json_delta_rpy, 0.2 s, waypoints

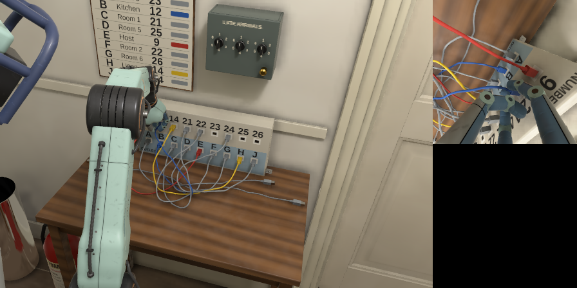R 600 133 142, 42 1 -91, 91 0 42, 16, tips 0 25 109, 10 7 148, -9 6 148. Base. Camera -409 -289 843, 80 17 -57, 24 -97 6

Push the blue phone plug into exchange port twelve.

{"arm": {"position": {"x": 3.5, "y": -0.1, "z": 0.5}, "rotation": {"roll": 0.1, "pitch": -0.2, "yaw": 0.0}, "grip": 0.17, "thumb": {"thumb_x": 0.0, "thumb_y": -0.1, "thumb_z": -1.6}, "index": {"index_x": 7.0, "index_y": 4.0, "index_z": -1.0}, "middle": {"middle_x": -7.0, "middle_y": 4.0, "middle_z": -1.0}}, "base": {"forward": -0.1, "left": 0.0, "turn_left": 0.0}}
